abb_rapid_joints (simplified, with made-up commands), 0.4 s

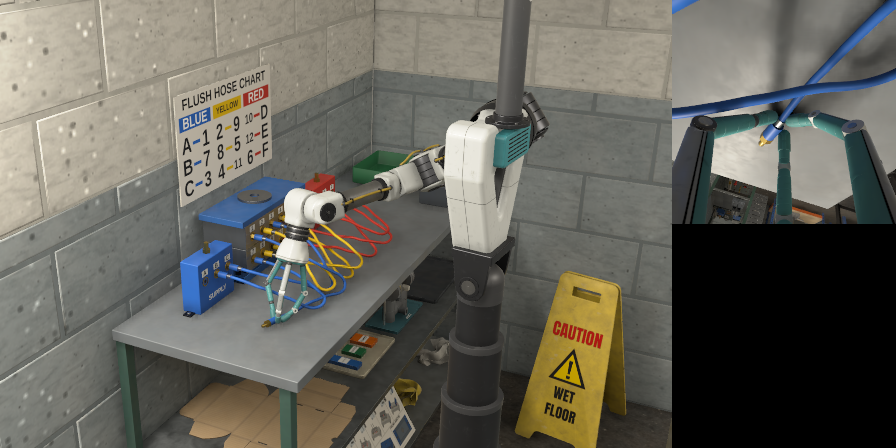R joints 53 27 -82 102 62 -67 -105, 505 63 13, 1 37 -93, -100 7 2, 13, tips 0 -15 200, 6 5 199, -13 8 200. Torso joints 498. Base. Camera -618 1538 1027, 50 -78 -38, -84 -55 1
MoveAbsJ [52.9,27.3,-81.6,101.6,62.4,-66.8,-104.8], v10, fine, tool0;
g_MoveTo 13.2;
Set_thumb [0.0,-15.1,199.8];
Set_index [6.3,5.5,198.6];
Set_middle [-13.3,8.1,200.0];
Set_torso [498.1];
Set_base [0.0,0.0,0.0];

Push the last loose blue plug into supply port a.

MoveAbsJ [52.7,27.2,-81.8,101.2,62.2,-66.5,-104.8], v10, fine, tool0;
g_MoveTo 53.1;
Set_thumb [0.0,25.6,179.8];
Set_index [-35.8,-20.8,169.7];
Set_middle [34.9,-20.6,170.1];
